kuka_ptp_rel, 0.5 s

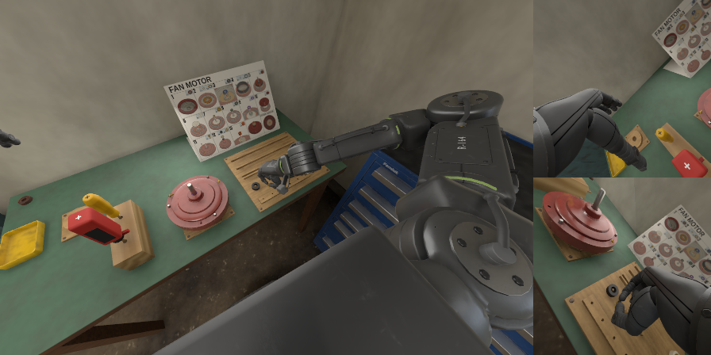R joints 94 69 -121 134 38 -46 61, 418 -195 75, 0 0 -100, 90 43 0, 0, tips 14 29 90, 16 45 92, 6 36 56, -9 35 50, -18 34 46. L joints 147 61 -129 114 91 -67 49, 502 269 348, 0 0 -100, -100 0 0, 81, tips 13 10 103, 18 -89 104, 3 -90 105, -11 -90 102, -24 -88 86. Torso joints 713. Base. Camera 119 -34 567, 53 -27 -80, -46 -89 0

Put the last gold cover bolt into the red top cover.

R: PTP_REL {A1 0.86, A2 -15.99, A3 1.32, A4 -3.46, A5 6.41, A6 4.72, A7 -7.80}
R: GRIP(0.4)
L: PTP_REL {A1 -0.02, A2 0.12, A3 -0.07, A4 0.20, A5 -0.17, A6 0.06, A7 0.13}
SET_torso({t1 1.1})
